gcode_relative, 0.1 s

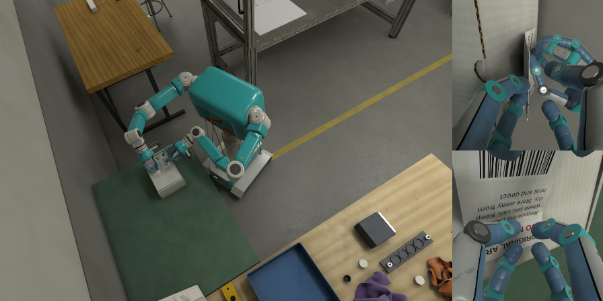R 614 -41 96, 17 52 -84, 86 33 38, 19, tips 0 -18 124, 14 0 123, 0 15 123, -16 0 124. L 527 -17 105, 89 -32 -32, 45 60 66, 23, tips 0 30 123, 6 0 123, 0 -7 125, -30 0 123. Base. Camera 845 780 1396, -36 -38 -86, -61 79 -9

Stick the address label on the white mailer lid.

T1 G91 G1 X0.0 Y0.0 Z0.0 A0.0 B0.0 C0.0 S31.6
T1 M100 (thumb) 0.0 1.3 -0.6
T2 G91 G1 X-9.2 Y3.1 Z-0.2 A0.0 B0.0 C0.0 S8.1
